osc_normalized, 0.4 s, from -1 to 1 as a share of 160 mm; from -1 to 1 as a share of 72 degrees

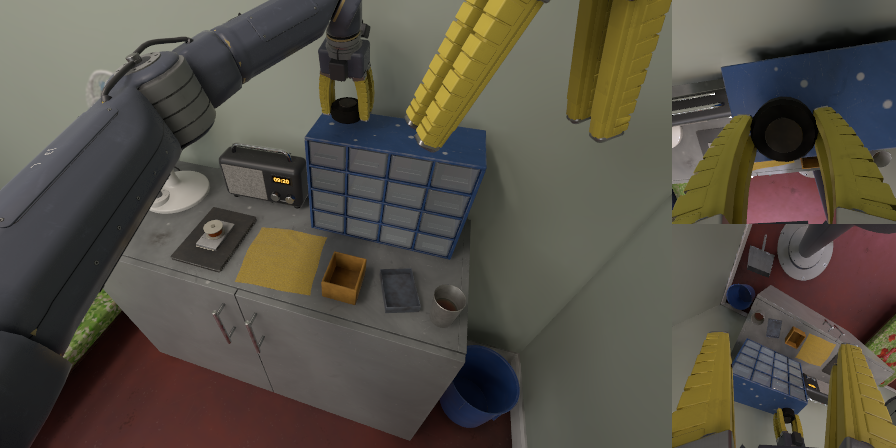R 351 -101 553, 0 0 -100, -22 98 0, 110. L 808 63 344, 24 -5 -97, -22 -97 -1, 68. Camera 101 9 687, 70 8 -71, 11 -99 0

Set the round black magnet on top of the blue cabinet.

[0.000, 0.000, 0.000, 0.000, 0.000, 0.000, -1.00, 0.005, 0.005, -0.087, 0.000, 0.000, 0.000, 0.04]
